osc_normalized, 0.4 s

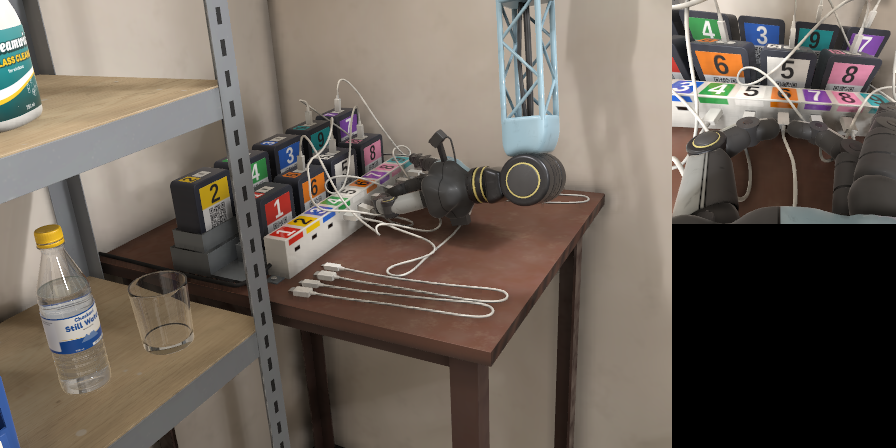R 663 -283 44, 97 -13 -23, -13 -99 3, 9, tips 0 -18 157, 30 122 160, 0 14 159, -30 125 156. Base. Camera 192 822 484, 43 -82 -37, -90 -43 -9

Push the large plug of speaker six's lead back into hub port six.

[-0.019, 0.000, 0.012, 0.000, 0.000, 0.000, 0.67, 0.000, -0.133, 0.056, 0.000, -0.002, 0.002, 0.000, 0.183, 0.074, 0.000, 0.000, 0.000, 0.000, 0.000, 0.000]
